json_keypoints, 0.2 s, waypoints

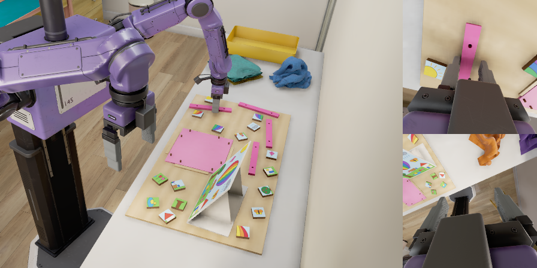R 530 -246 1255, 0 0 -100, 0 -100 0, 94. L 308 555 828, 0 0 -100, 44 -90 0, 40. Base. Camera 936 -708 1781, -38 69 -62, 85 52 7
{"right": {"points": [529.9, -246.3, 1374.9, 530.1, -189.2, 1255.0, 530.0, -303.2, 1254.9]}, "left": {"points": [308.1, 555.2, 947.8, 321.6, 528.2, 827.9, 295.4, 582.0, 827.8]}, "base": [0.0, 0.0, 0.000]}

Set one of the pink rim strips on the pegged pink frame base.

{"right": {"points": [529.7, -246.3, 1375.1, 529.9, -189.3, 1255.1, 529.9, -303.3, 1255.1]}, "left": {"points": [308.1, 555.3, 947.9, 315.5, 540.9, 827.9, 301.5, 569.5, 827.9]}, "base": [0.1, 0.0, 0.000]}
